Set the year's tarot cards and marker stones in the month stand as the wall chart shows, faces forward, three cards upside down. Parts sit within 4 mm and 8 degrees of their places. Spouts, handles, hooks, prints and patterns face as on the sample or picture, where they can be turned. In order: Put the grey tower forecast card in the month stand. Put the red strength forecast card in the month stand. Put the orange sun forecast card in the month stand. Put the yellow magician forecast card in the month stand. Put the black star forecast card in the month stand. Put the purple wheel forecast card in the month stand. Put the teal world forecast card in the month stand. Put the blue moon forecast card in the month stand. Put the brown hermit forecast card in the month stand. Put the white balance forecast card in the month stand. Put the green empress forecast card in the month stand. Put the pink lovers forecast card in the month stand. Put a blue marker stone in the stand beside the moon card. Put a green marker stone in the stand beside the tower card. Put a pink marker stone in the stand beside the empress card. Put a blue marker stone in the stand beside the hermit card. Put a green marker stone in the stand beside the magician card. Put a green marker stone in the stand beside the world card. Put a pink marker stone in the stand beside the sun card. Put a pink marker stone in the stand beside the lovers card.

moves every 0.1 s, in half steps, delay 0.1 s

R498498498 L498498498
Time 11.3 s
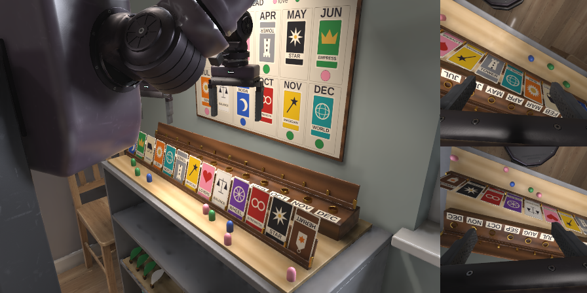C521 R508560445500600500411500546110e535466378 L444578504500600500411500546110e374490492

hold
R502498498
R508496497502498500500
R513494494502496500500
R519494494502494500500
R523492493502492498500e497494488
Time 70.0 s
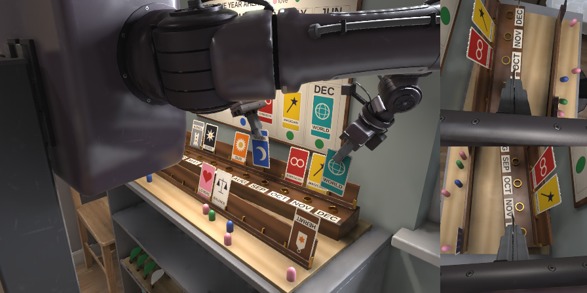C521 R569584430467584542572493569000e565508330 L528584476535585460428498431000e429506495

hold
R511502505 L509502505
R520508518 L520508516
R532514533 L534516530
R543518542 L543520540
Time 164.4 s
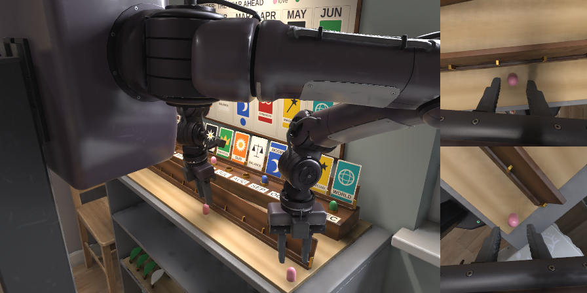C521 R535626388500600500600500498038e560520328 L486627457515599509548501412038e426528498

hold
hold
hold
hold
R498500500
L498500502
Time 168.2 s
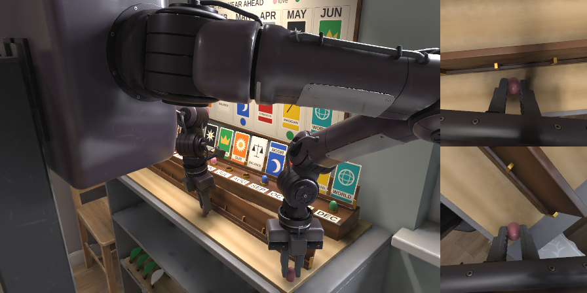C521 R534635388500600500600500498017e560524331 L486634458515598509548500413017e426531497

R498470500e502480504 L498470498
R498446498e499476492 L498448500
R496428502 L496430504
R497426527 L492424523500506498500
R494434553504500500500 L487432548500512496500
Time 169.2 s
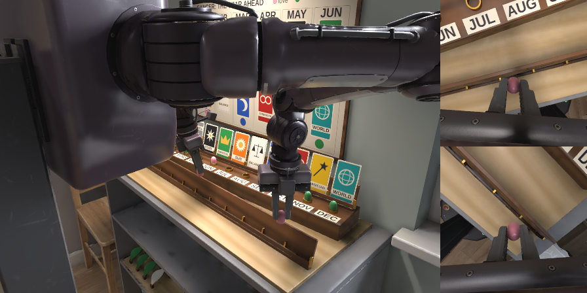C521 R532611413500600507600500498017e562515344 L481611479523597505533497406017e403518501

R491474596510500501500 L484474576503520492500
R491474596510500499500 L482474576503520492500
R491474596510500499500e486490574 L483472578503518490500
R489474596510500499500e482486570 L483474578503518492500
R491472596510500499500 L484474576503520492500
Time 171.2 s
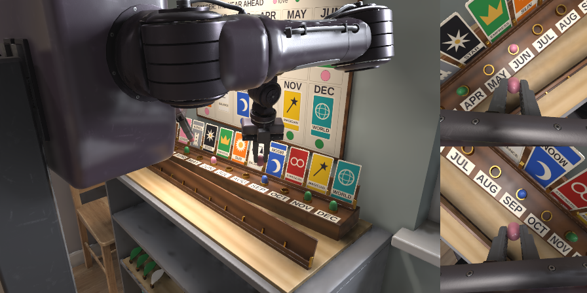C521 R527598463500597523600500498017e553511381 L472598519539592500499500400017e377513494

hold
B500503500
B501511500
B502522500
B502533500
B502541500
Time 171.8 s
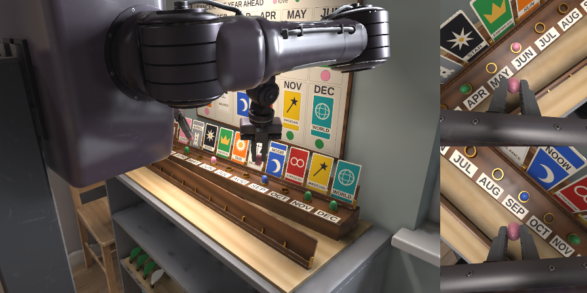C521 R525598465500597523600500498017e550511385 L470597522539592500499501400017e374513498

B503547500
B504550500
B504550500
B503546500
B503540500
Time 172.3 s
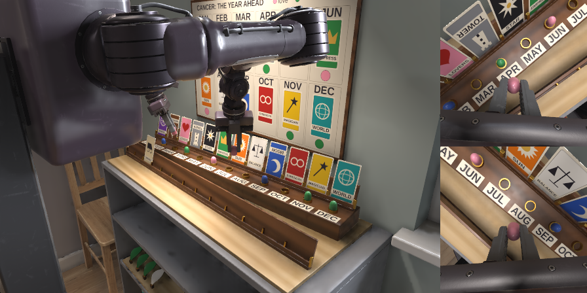C521 R507598487501597522600500498017e534511404 L453598543540592500499500400017e358513517

B502532500
L503496492 B501522500
B500510500
hold
hold
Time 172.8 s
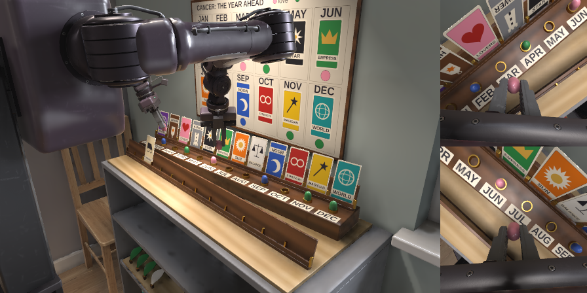C521 R497598498501597522600500498017e524511415 L443598555540592499499500400017e348513529

hold
hold
hold
hold
hold
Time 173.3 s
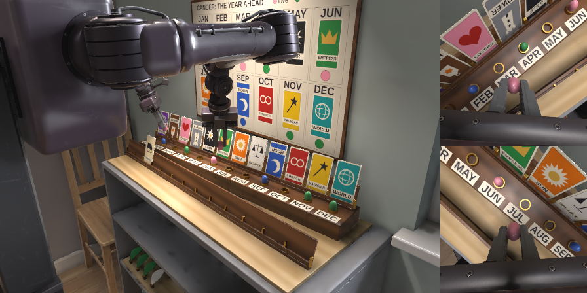C521 R498598497500597523600500498017e524511416 L444598553539592500499500400017e348513529

hold
hold
R508510501 L508510501
R513526513 L513526513
R523548526 L525548525
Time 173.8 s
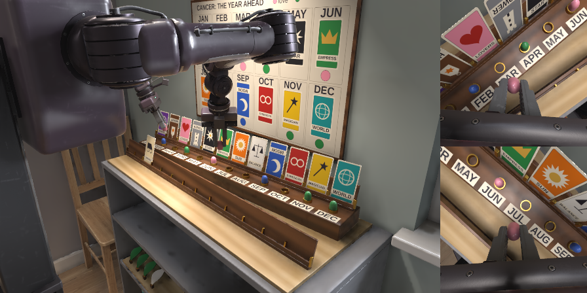C521 R498599498500597523600500498017e524512416 L444599554539592500499500400017e349513529

R532564533 L532564533
R531568527 L529566527
R522558516 L522558516
R508538503502500500500 L509538505
R502520496 L500518498
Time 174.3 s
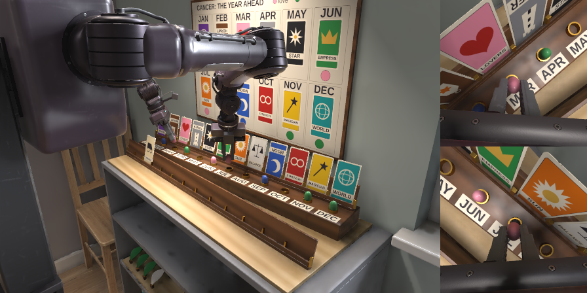C521 R505615506500598522600500498017e520520422 L451615562539592499499500400017e361518534

R500506496 L497504494
L500500496
hold
R500500496
hold
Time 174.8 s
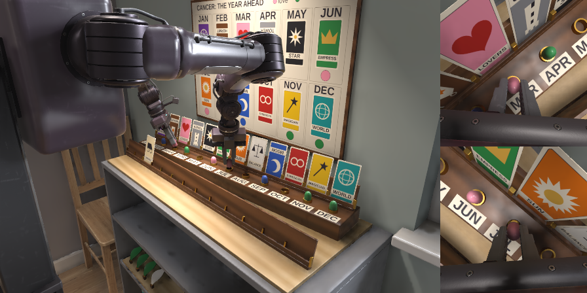C521 R505618506500597523600500498017e519522422 L451618562539592500499500400017e362519534

hold
hold
L498494496
R500496496 L500494496
hold
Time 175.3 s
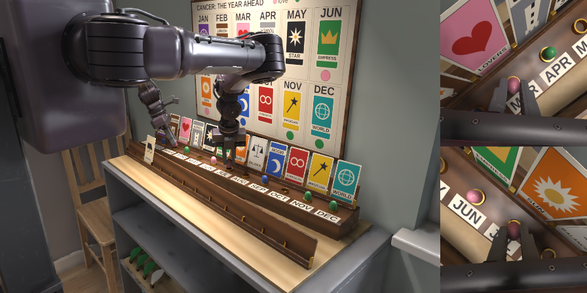C521 R505618505500597523600500498017e520522422 L451618562539592500499500400017e362519534

hold
hold
R500502498 L498502496
R500506498 L498506498500502502500
R498508496 L498508498
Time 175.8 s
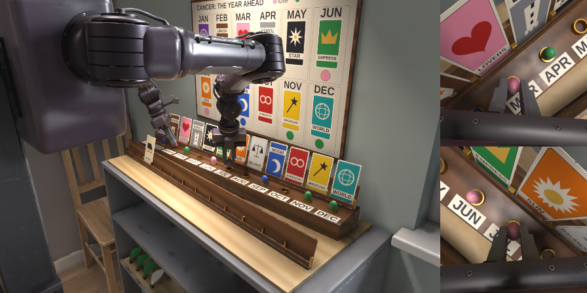C521 R505619506500597523600500498017e520522422 L451618562539592500499500400017e362519534

R498506496 L500506496500500500500
R499504494 L498504496
R499504492 L496502496
R499502492498500500500 L496502496500500504500
R501502494492500501500 L496502496501500510500
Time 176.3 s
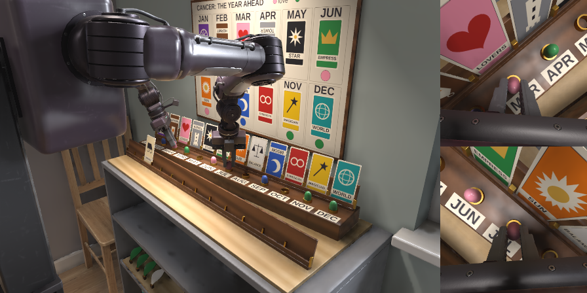C521 R505621505500597523600500498017e519523422 L451620562539592499498500400017e363520534

R502504496480498500500 L500504496500500520500
R500506498472498499500 L500506498501500528500
R500506498474500499500 L502506498501500526500
R500504498482502500500 L502504496502500520500
R500498498490502501500 L502498496501500510500
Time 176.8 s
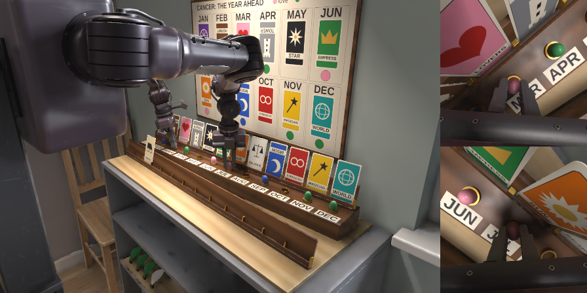C521 R505622506500600503600500498017e510523433 L451622562520598499498500400017e374519536

hold
R498498496
hold
hold
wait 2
L502498498
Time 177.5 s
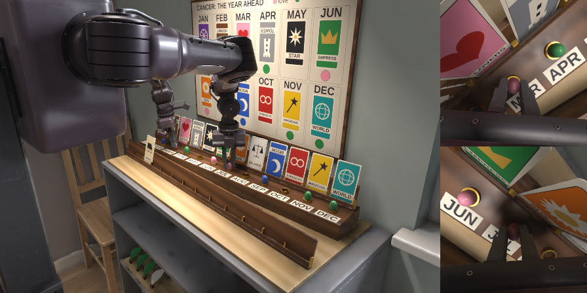C521 R505622506499600500600501498017e506523437 L451622562517599500498500400017e377519536

hold
hold
R500498496500500500521 L500498496502500500521
hold
hold
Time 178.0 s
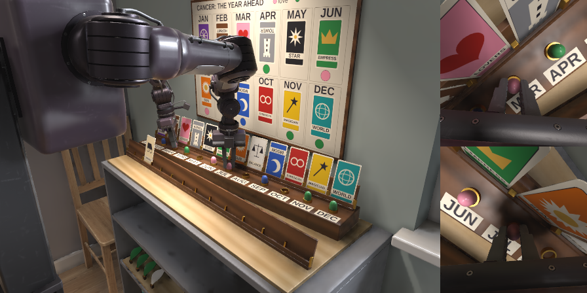C521 R505622506499600500600501498017e506523437 L451622562517599500498501400017e378519536

hold
hold
hold
R499494494 L500488496
R499490494 L500474496
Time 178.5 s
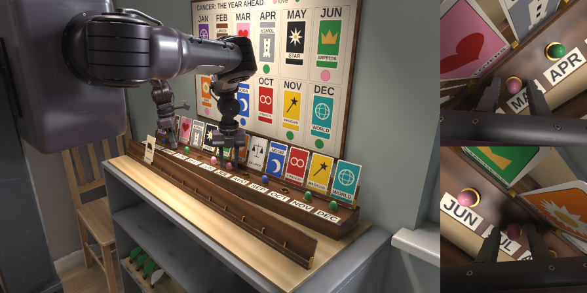C521 R505622506499600500600501498038e506523437 L451622562517599500498501400038e378519536

R500482496 L500452498
R497470494 L497438494
R486450483 L486430483
R472434469e526454479 L470432469e463470496
R454436451e531444472 L452444451e445474492
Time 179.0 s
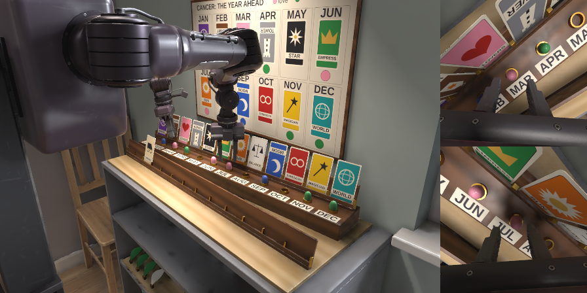C521 R503614504499600501600501498038e509519435 L450607560517598501498501400038e373514536

R439446438e527442471 L439460438
R434454433e519450474 L435470437
R439458440e512452479 L441472442498500500500
R455470455e505466487 L457480455
R473480471 L475486471
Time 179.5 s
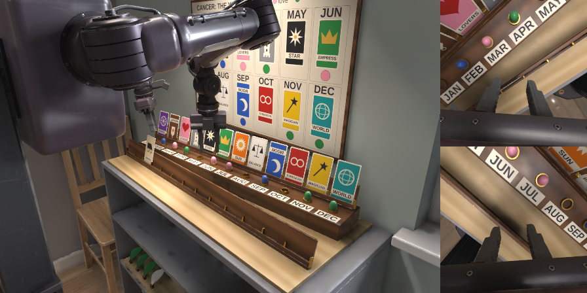C521 R488600489500600501600500498038e516504426 L434597545518598500498501400038e353511531

R488492483 L488496485
hold
hold
hold
hold
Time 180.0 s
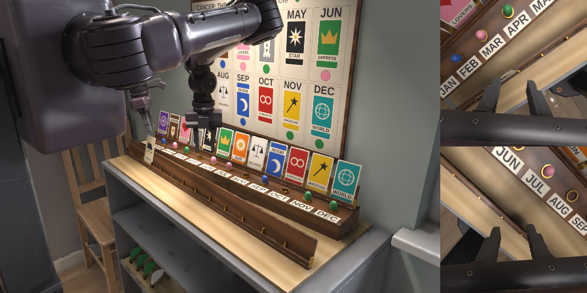C521 R486599486499600500600501498038e517502425 L432597543517599500498500400038e349511529

hold
L500496496
R500500498 L500498496
L500498496
hold
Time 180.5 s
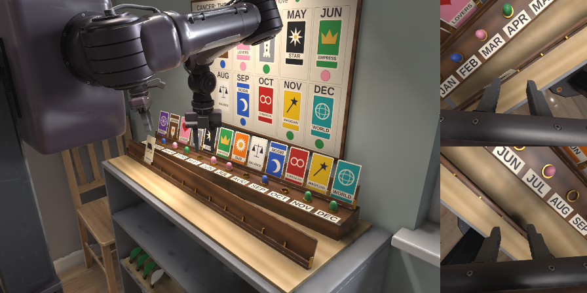C521 R485599487499600500600501498038e517502425 L432597543517599500498500400038e349511529

hold
hold
hold
hold
hold
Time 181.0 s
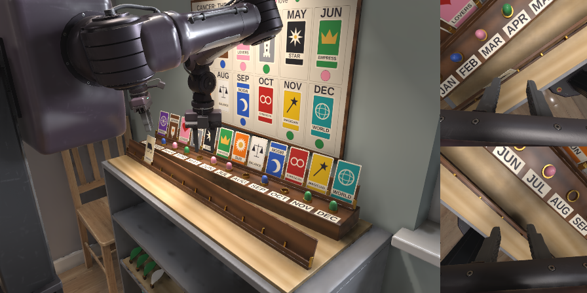C521 R485599487499600500600501498038e517502425 L431597542517599500498500400038e349511529

hold
hold
hold
hold
hold
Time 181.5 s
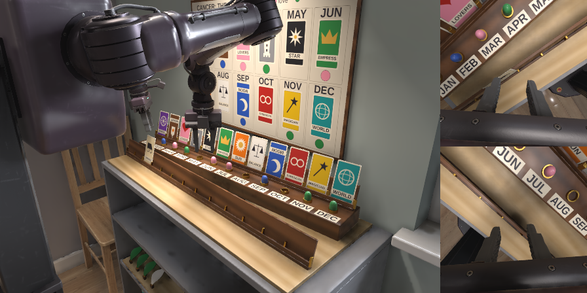C521 R485599487499600500600501498038e517502425 L432597543517599500498500400038e349511529

done
